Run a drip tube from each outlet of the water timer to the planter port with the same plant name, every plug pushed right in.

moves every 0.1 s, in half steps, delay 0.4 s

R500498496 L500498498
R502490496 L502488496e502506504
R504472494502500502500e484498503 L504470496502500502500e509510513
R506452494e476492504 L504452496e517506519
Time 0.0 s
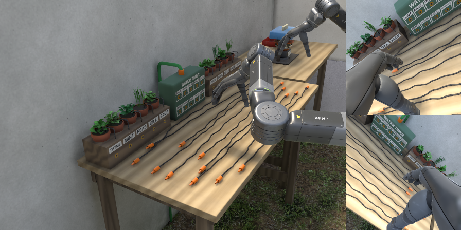C526 R623611613500600500411500545096t515488623i521606624m504606625r487607622l472604602e704602636 L548637554500600500589500455096t515512623i521394624m504394625r487393622l472396602e562615468

R504444496e470484502 L504442496e522496524
R502442498e472476498 L502444496e524492526
R498448498e476474496 L500450498e524490524
R496460498e482476497 L496464500e525494522
R496476500500500498500e492482495 L496480500498500498500e525502518
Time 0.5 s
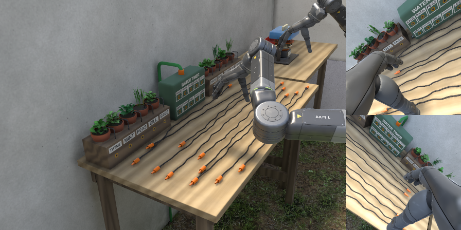C526 R624605613499600500411499545096t515488623i521606624m504606625r487607622l472604602e701601637 L549630554499600501589501455096t515512623i521394624m504394625r487393622l472396602e563616470

R496490500e492496497 L498494498e519512517
Le509514511
hold
R500494496500500500500
hold
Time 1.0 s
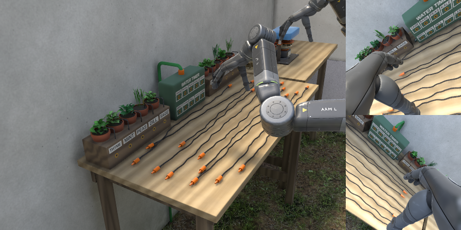C526 R623595613500600500411500545096t515488623i521606624m504606625r487607622l472604602e696596636 L548621554500600500589500455096t515512623i521394624m504394625r487393622l472396602e569615476

hold
Lt511493502i500495498m500498500
Lt543468499i502485493m500490498r499495498l499499499
Lt559437483i504470481m500476494r498486495l496494496
Lt543416463i505472479m500462483r497472485l492487490
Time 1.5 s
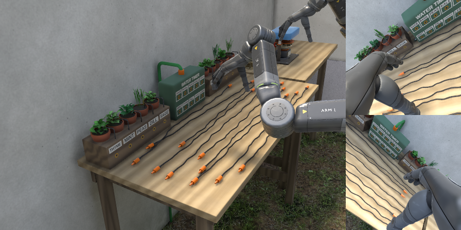C526 R623595613500600500411500545096t515488623i521606624m504606625r487607622l472604602e695596636 L548621554500600500589500455096t515512623i521394624m504394625r487393622l472396602e571617477

Lt498416454i504478479m500466480r496471481l491485487
Lt482447469i502490489m500484488l492488488
Lt484478486i501496496m501493493r498493494
Lt492495498m501502502
Lt494504507i502507507m500540521r501520514l500503502
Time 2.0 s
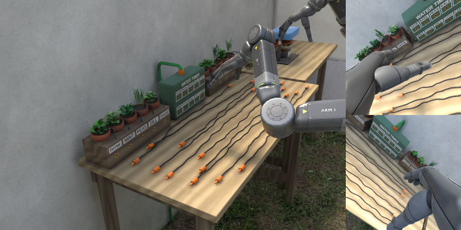C526 R623595614500600500411500545096t515488623i521606624m504606625r487607622l472604602e696596636 L548621554500600500589500455049t577423590i526362604m504354610r484366608l465385595e571616477

Lt490511513i502516513m500593509r504567518l504533515
Lt482517515i502522516m501601462r507598483l513572500
Lt479515511i502516510m501563442r506576443l515574465
Lt484510504i501511506r503533443l507542450
Lt493506501i499510505l506509468
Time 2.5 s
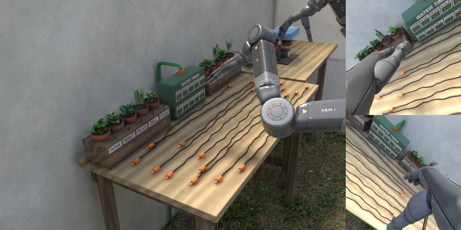C526 R623595614500600500411500545096t515488623i521606624m504606625r487607622l472604602e696596636 L548621554500600500589500455018t557402582i528363605m504376622r483372612l461385594e571616477

Lt498503499i499507503m500500493r500499492
Lt500502501m500499495l501499496
Rt511507502i500505498m500502500 Lt500502501m500499496
Rt543532499i502515493m500510498r500506498l499501499
Rt559563483i504530481m500524494r498514495l496506496 Lt499501500
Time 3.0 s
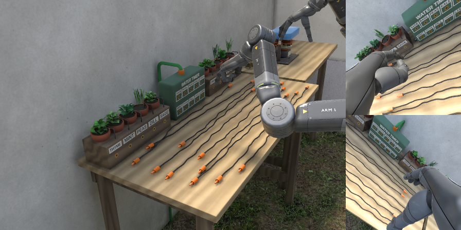C526 R623595614500600500411500545096t515488623i521606624m504606625r487607622l472604602e696596636 L548621554500600500589500455000t533420594i529388621m505461569r490463560l478464558e571616477

Rt543584463i505528479m500538483r496527485l492513490
Rt498584454i504522479m500533480r496529481l491515487
Rt482553469i502510489m501515489r497520485l493512488
Rt484522486i501504496m501507493l496507492
Rt491505498m500499501l497504495
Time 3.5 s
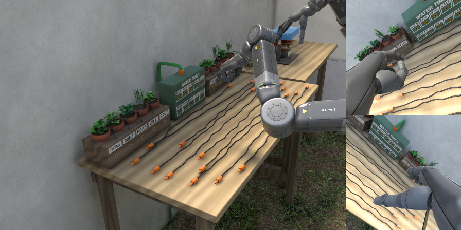C526 R623595614500600500411500545079t571533615i524629612m504625622r486618618l470606601e696596636 L548621554500600500589500455000t533422595i529390621m505460564r490462559l478463555e571616477

Rt494496507i502493507m500467519r501482513l499499500
Rt490489513i502484513m500411512r504429518l503467515
Rt483483515i502478516m501397467r507400483l513428500
Rt479486510i501484510m501433439r506422447l516426466
Rt485490504i501489506r503469443l506458450
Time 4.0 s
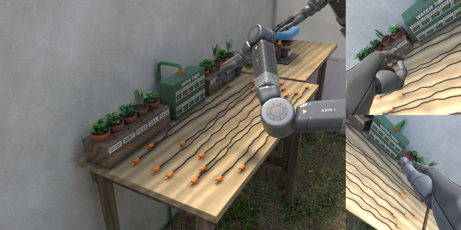C526 R623595613500600500411500545026t557599579i527639602m504641613r483638605l461618591e696596636 L548621554500600500589500455000t532422595i529390621m505460564r490462559l478463555e571616477

Rt492495501i500490505l506491468
Rt497497501m500500495r500501491l503501488
Rt499497501r500501497l501501496
R500498496t500498500l500500498
R499500492496500502500l500500499
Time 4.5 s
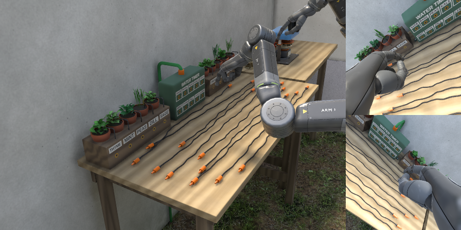C526 R623595613500600500411500545000t534581594i529616619m505540567r490537564l477536561e696596636 L548621554500600500589500455000t532422595i529390621m505460564r490462559l478463555e571616477

R493504483492498501500
R488506475486496503500e504500500
R484508467478496504500e506502500
R481510459472496504500e508500501
R479512450464498503500e506502500
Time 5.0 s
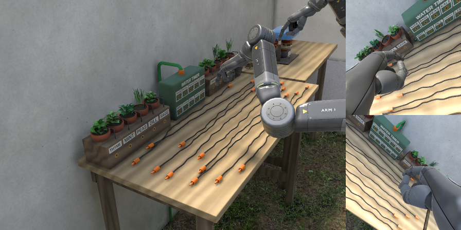C526 R623596613500600498411501545000t533578594i529610622m505540564r490538558l478537555e696596636 L548621554500600500589500455000t532422595i529390621m505460564r490462559l478463555e571616477

R476510444458498505500e510502501
R476506436450500504500e508504501
R477500430444502504500e510504501
R475492424434504501500e508504501
R475484426426508499500e510506501
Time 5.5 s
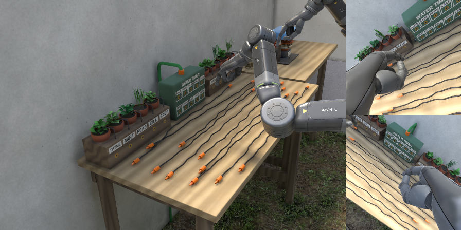C526 R618599603497597475409508542000t533578594i529610622m505540564r490538558l478537555e696596636 L548621554500600500589500455000t532422595i529390621m505460564r490462559l478463555e571616477

R473474430418514496500e512508501
R470462440410520492500e516508501
R465450453403524487500e516506501
R460442473397528483500e516508501
R450436498393534478500e514508501
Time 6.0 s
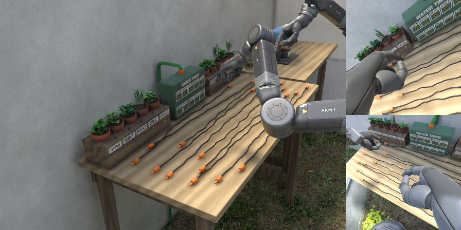C526 R611597584494569428411529535000t533578594i529610622m505540564r490538558l478537555e698597636 L548621554500600500589500455000t532422595i529390621m505460564r490462559l478463555e571616477

R442434526386540472500e512504499
R436444558382544468500e514504499
R433462592380548465500e518506499
R431488623376554463500e514508499
R433512648374558461500e512506499
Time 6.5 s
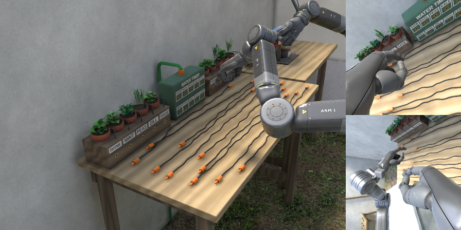C526 R598579577472484405427567510000t533578594i529610622m505540564r490538558l478537555e702599636 L548621554500600500589500455000t532422595i529390621m505460564r490462559l478463555e571617477

R441542656376558461500
R451568649378558461500
R459586625382556464500
R466588590388552470500
R468588554391548476500e454498501
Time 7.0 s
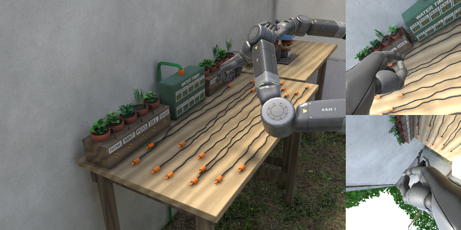C526 R581574607431434471443574465000t533578594i529610622m505540564r490538558l478537555e705600636 L548621554500600500589500455000t532422595i529390621m505460564r490462559l478463555e571616477

R471584520399544483500e444492500
R476576498407542487500e444494500
R485576487413542490500e444498498
R495572484420546492500e446494496
R505574484426550495500e448492494
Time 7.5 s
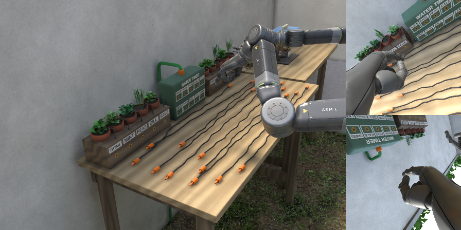C526 R571598636424473559435536433000t533578594i529610622m505540564r490538558l478537555e701601636 L548621554500600500589500455000t532422595i529390621m505460564r490462559l478463555e571616477

R517572487434552495500e452494493 L502498498
R527568492440554496500e457492491
R536566499448556494500e463492491
R546562507456558495500e472496494
R551556514464558493500e476496494
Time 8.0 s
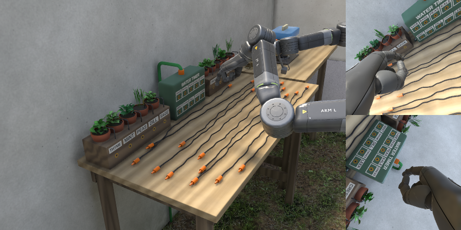C526 R570620635454531583412498452000t533578594i529610622m505540564r490538558l478537555e687599636 L548621554500600500589500455000t532422595i529390621m505460564r490462559l478463555e570617477

R553548514470554494500e480494495
R553538514476550494500e484490495
R553532512482546495500e484494495
R547524509488542495500e488498497
R542520505490536495500e490496497
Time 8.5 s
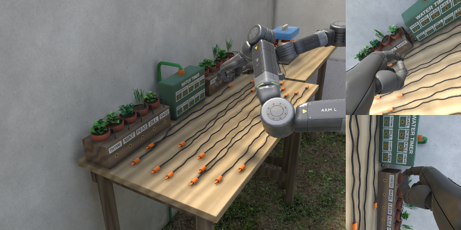C526 R582638637496565576400492501000t533578594i529610622m505540564r490538558l478537555e679598634 L548621554500600500589500455000t532422595i529390621m505460564r490462559l478463555e571616477

R534514504494528496500e492496497
R526508502496520496500e492498497
R518504499498514498500e492500497
R510500499498508500500
hold
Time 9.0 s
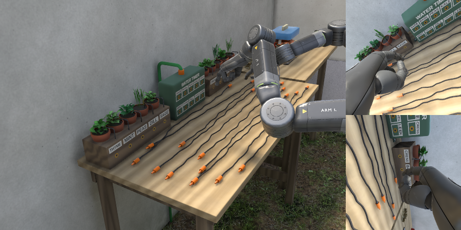C526 R595646639525574562408498539000t533578594i529610622m505540564r490538558l478537555e676596633 L548621554500600500589500455000t532422595i529390621m505460564r490462559l478463555e571616477

hold
hold
hold
hold
R500494496
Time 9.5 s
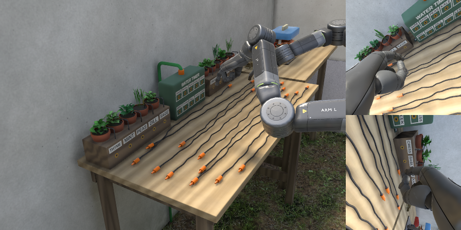C526 R598647640530575559411500545000t533578594i529610622m505540564r490538558l478537555e676596633 L548621554500600500589500455000t532422595i529390621m505460564r490462559l478463555e571616477

R500494494
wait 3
R502500498 L494504475496500502500
L483512451492500505500
R502502498 L473522424487500507500e485496431
R500502496 L468528412485500509500e484494419
R500504496 L465530401481500509500e490502417
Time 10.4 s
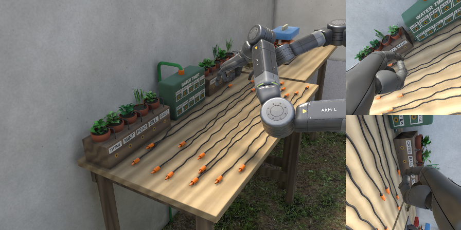C526 R598647639530575559411500545000t533578594i529610622m505540564r490538558l478537555e676596633 L548622553500600499589500455000t532422595i529390621m505460564r490462559l478463555e570616476

R500506498 L465532401481500509500e496512421
R500504500 L465530403481500509500
R502506498 L465532401481500509500
R502504498 L463530401481500511500
R502506498 L465530401481500511500
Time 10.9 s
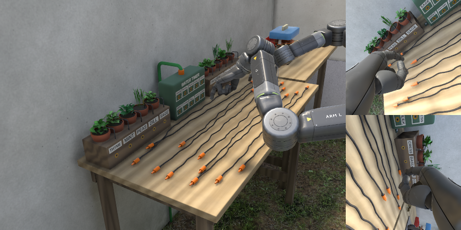C526 R598648639530575559411500545000t533578594i529610622m505540564r490538558l478537555e676597633 L540628534493599487589500455000t532422595i529390621m505460564r490462559l478463555e568617461

R502506500 L465532399481500509500
R500506498 L465532399481500509500
R500506498502500498500 L465532401481500509500e521496425
R502508498 L463532401481500511500
R502506500 L463530401481500511500
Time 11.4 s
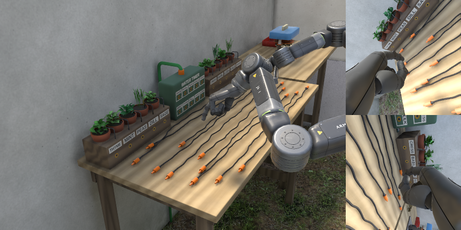C526 R598650639530575559411500545000t533578594i529610622m505540564r490538558l478537555e676597633 L531636509485595471589501455000t532422595i529390621m505460564r490462559l478463555e569620441

R502504500 L465532403481500511500
R502504500 L465532401481500511500
R502504500 L465532403481500509500
R502504500 L467532403481500509500
R502504500 L468530410481500509500
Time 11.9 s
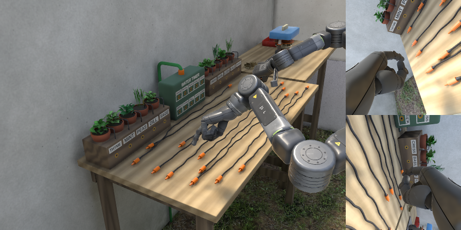C526 R598652639531574560411500545000t533578594i529610622m505540564r490538558l478537555e675599633 L520645481477586455589500455000t532422595i529390621m505460564r490462559l478463555e577620418

L473524424485500509500
R502502498 L480516442489500507500
L490508467494502504500
R502500500
hold
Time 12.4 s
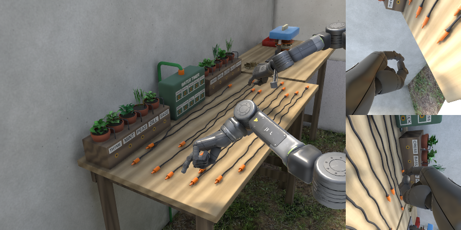C526 R598654639531574560411500545000t533578594i529610622m505540564r490538558l478537555e675599633 L511653458471576442589500455000t532422595i529390621m505460564r490462559l478463555e585619405

hold
hold
hold
R504498502 L504494502
hold
hold
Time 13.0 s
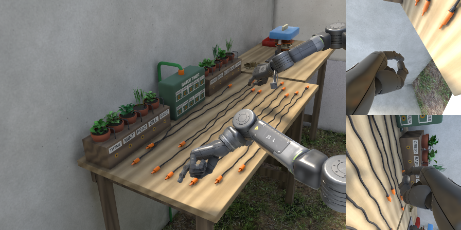C526 R598654639531574560411500545000t533578594i529610622m505540564r490538558l478537555e675599633 L510654453469574441589500454000t532422595i529390621m505460564r490462559l478463555e587619403

hold
B501500500
B507498497
B519494492
B533490487
B545486482
B553484479
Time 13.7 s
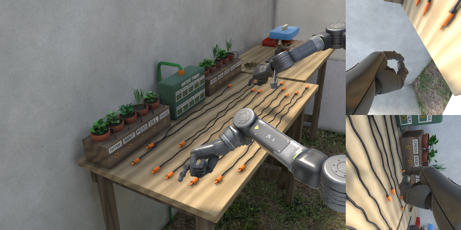C526 R598654639531574560411500545000t533578594i529610622m505540564r490538558l478537555e675599633 L510654454469574441589500454000t532422595i529390621m505460564r490462559l478463555e586619403

B557482477
B557482477
B554483478
B546486481
B536489485
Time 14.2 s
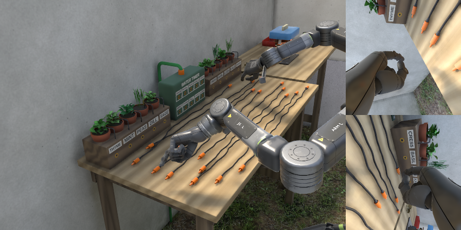C526 R590654662535574558414501551000t533578594i529610622m505540564r490538558l478537555e666600650 L490654482466574443586500448000t532422595i529390621m505460564r490462559l478463555e563619427

B522493491
B509497496
hold
hold
hold
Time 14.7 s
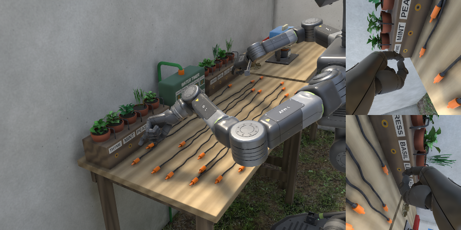C526 R584655683538574556417501556000t533578594i529610622m505540564r490538558l478537555e660599665 L473654509462574445583500444000t532422595i529390621m505460564r490462559l478463555e545619448

hold
hold
hold
hold
hold
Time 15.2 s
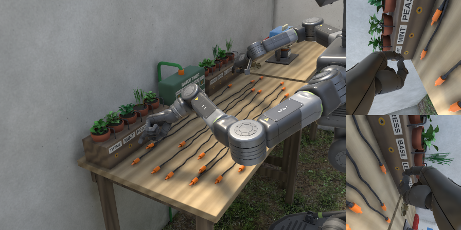C526 R584654683538574556417500556000t533578594i529610622m505540564r490538558l478537555e660599667 L473654510462574445582500443000t532422595i529390621m505460564r490462559l478463555e543619451

hold
R500500500 L500500502
R492512505 L494512506
R483526511 L485526511
R477536514 L479536517
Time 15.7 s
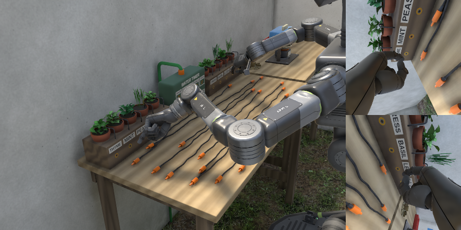C526 R584654683538574556417500556000t533578594i529610622m505540564r490538558l478537555e660599667 L473654510462574445582500443000t532422595i529390621m505460564r490462559l478463555e543619451

R475538514 L477540520
R477538514500500502500 L479538519500498500500
R481530513 L483530513
R489518507 L491516507
L498504504
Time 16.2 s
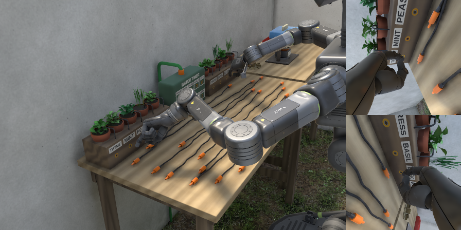C526 R581660685538574556417501556000t533578594i529610622m505540564r490538558l478537555e657602667 L470659513462574445582500443000t532422595i529390621m505460564r490462559l478463555e541621453

hold
hold
R500510504 L500508502
R496524506 L496518504
R496530506 L496524504
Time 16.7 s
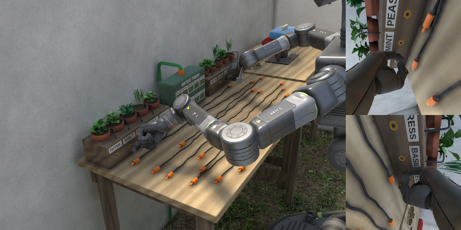C526 R577665687538574556417500556000t533578594i529610622m505540564r490538558l478537555e653605666 L466665515463574445583500444000t532422595i529390621m505460564r490462559l478463555e540625458

R496526504 L496520504
R500524504e492506497 L500518502
R502522500 L500516502
R506514496 L500516500
R515508489 L502514500
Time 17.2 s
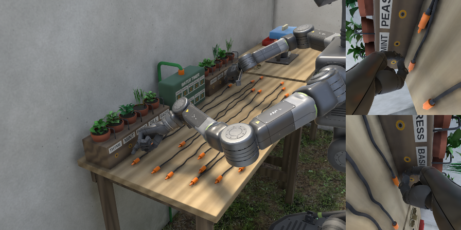C526 R576670688538574556417500556000t533578594i529610622m505540564r490538558l478537555e651607665 L465669516463574444583500444000t532422595i529390621m505460564r490462559l478463555e540626459

R523502486 L510510495
R527500482 L517502491
R529498482 L521498485
R529498482 L521496487
R525492486 L517488489
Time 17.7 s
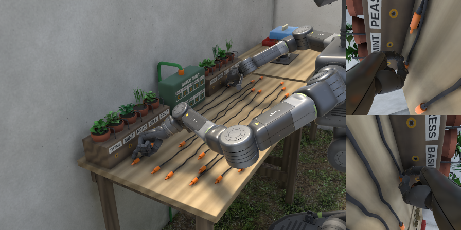C526 R577674687538574556417500556000t533578594i529610622m505540564r490538558l478537555e651609665 L465674516463574444583500444000t532422595i529390621m505460564r490462559l478463555e540628460

R519482489 L508476495
R508468495 L502466498
R502464498 L500466502
R500472500 L500476500
R502488500e498490500
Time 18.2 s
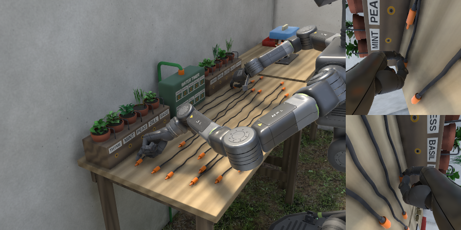C526 R584673683538574556417500556000t533578594i529610622m505540564r490538558l478537555e657608666 L469672513463574445583500444000t532422595i529390621m505460564r490462559l478463555e542627456

hold
hold
hold
Lt500501502i499500500
Lt499515515i496501501m500500502
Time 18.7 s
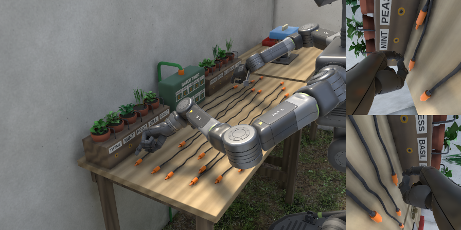C526 R584668683538574556417500556000t533578594i529610622m505540564r490538558l478537555e658606667 L469668513463574445583500444000t532422595i529390621m505460564r490462559l478463555e541626456

Lt494544530i491503502m501499505r500500502
Lt489570528i490504503m501498507r500499503l501500501
Lt487566514i492504502m501499506r500498506l501499504
Lt488547499i495502501m500498505
Lt493525495
Lm500498502l500499501
Lm500499501r500499501
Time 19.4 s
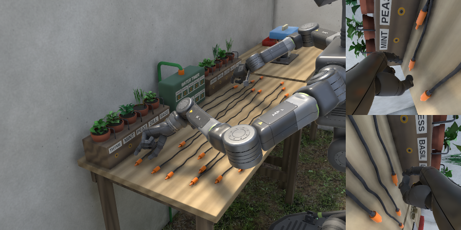C526 R584668683538574556417500556000t533578594i529610622m505540564r490538558l478537555e657606667 L469668513463574445583500444023t527463625i520392623m506459569r490462561l478463555e541626456

Rt500498503i499500500
Rt499484516i496499501m500501501r500500501
Rt493453531i491498502m501501505r500500502
Rt488426527i490497502m501502507r500501505l501501501
Rt485429511i491496501m501501506l501502504
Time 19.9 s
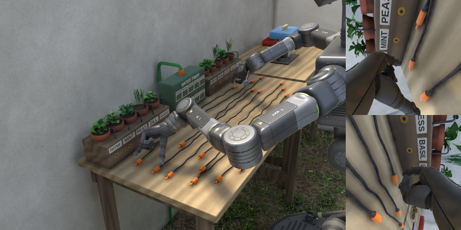C526 R584668683538574556417500556000t533578594i529610622m505540564r490538558l478537555e657606667 L469668513463574445583500444071t516512623i515395624m506456574r490460565l479461559e541626456

Rt488453498m500502505l501501504
Rm500502504r500500502
Ri499503499r500500502l500500501
Rm500501501
Rr500501501
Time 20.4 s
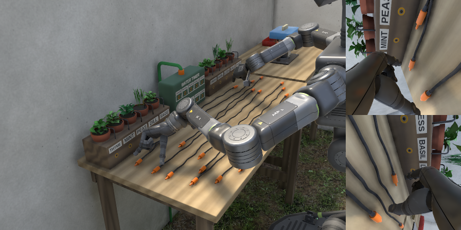C526 R584668683538574556417500556057t519500626i517604624m506542571r490539563l479538557e657606667 L469668513463574445583500444072t516513623i515395624m506456574r490460566l479461559e541626456

R500498500t500505501i500492501r500501501 Lt500494501i500505501
R498498502t500511502i500489502r500501501 L500498502t500489501i500511501
R496498504498502500500t500514501i500489501 L496498504500498500500t500487501i500512501
R496500504500504500500t500512497i500489493 L494498506t500489498i500509498
R496500506500504500500t500510492i500489489 L494498506500498500500t500489492i500509490
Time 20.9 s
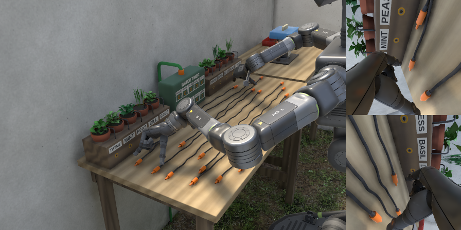C526 R584668683538574556417500556072t515488623i515605624m506544574r490539565l478539559e657606667 L469668513463574445583500444072t516513623i515395624m506456574r490460566l479461559e541626456

R496500506500504500500t500511485i501489483 L494500506500498500500t500487484i500512483
R494498506500504502500t501510485i501490488 L492500505500496502500t500490485i501510485
R492500505500506502500t501511490i501490494 L492500505500496502500t500490490i501509492
R491500507500506500500t501512496i501490499 L491500507500496500500t501489496i502510498e493498516
R491500509500506500500t501510499i501495500 L491500507t501490499i501508500
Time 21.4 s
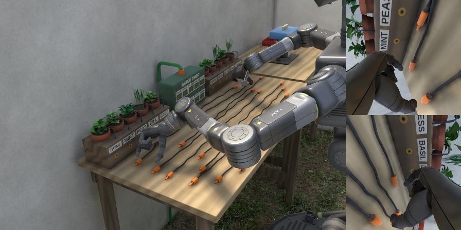C526 R583668684539574554419500558040t515508619i515583617m506544574r490540566l478539559e655606666 L467668515464574444584500445041t516492619i515416620m506456574r490460566l479461559e540626458

R491500507500506500500t501508500i501495500 L491498507500498500500t501492500i501505500
R491500507500506500500t499498499i500497499 L492500505500496500500t500499500i500502499
R491500507500506500500t500505497i502489495m500500497r500501498l501501498 L491498507t500495497i502511495m500500498r500500498l500500499
R489500509500506500500t500499500i500498500m499500500r500501500l501501500 L489498507500496500500t500503500i500502500m500500501r500500501l501500500
R489500507500506500500t501502501m500500501r500500501 L490498505t500499500m500500501r500500501
